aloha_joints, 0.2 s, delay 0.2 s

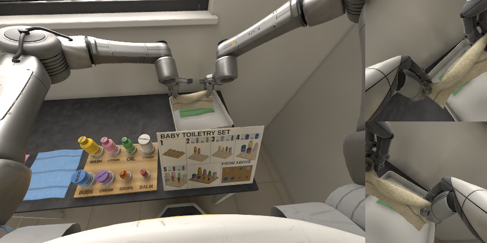R joints 112 47 -130 95 -113 31 -92, 675 -179 212, 0 0 -100, 100 3 0, 2, tips 18 45 133, 25 61 135, 6 64 134, -11 58 131. L joints 90 35 -88 86 -121 62 -103, 680 -6 213, 0 0 -100, -100 7 0, 1, tips 18 -45 133, 26 -62 136, 6 -62 135, -11 -56 132. Torso joints 801. Base. Head -4 52. Camera 132 -9 692, 61 -4 -79, -7 -100 0
[1.570, 0.610, -1.541, 1.493, -2.106, 1.089, -1.803, 0.01, 0.018, -0.045, 0.133, 0.026, -0.062, 0.136, 0.006, -0.062, 0.135, -0.011, -0.056, 0.132, 1.946, 0.821, -2.272, 1.666, -1.974, 0.541, -1.599, 0.02, 0.018, 0.045, 0.133, 0.025, 0.061, 0.135, 0.006, 0.064, 0.134, -0.011, 0.058, 0.131, 0.801, 0.000, 0.000, 0.000, -0.069, 0.908]

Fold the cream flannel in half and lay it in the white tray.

[1.569, 0.614, -1.541, 1.497, -2.107, 1.087, -1.802, 0.00, 0.019, -0.057, 0.128, 0.023, -0.051, 0.132, 0.006, -0.058, 0.133, -0.011, -0.056, 0.132, 1.947, 0.819, -2.271, 1.666, -1.973, 0.544, -1.598, 0.00, 0.018, 0.055, 0.128, 0.024, 0.054, 0.132, 0.006, 0.060, 0.133, -0.011, 0.059, 0.131, 0.801, -0.003, -0.044, -0.014, -0.069, 0.908]
